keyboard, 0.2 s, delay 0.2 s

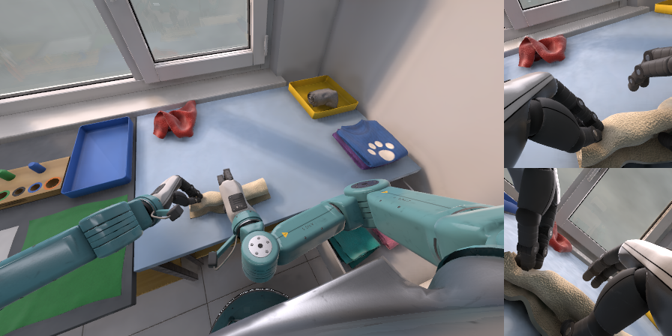R -73 458 243, -25 81 53, -22 -59 78, 59, tips 16 10 123, 21 84 125, 4 85 125. L -153 460 227, 47 87 15, 29 1 -96, 0, tips 15 -42 124, 22 -50 126, 4 -47 124. Base. Head -20 54. Camera 1203, 0 81 58, 100 0 0

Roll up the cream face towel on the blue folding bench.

R> r1 s1 k3 l1 z17
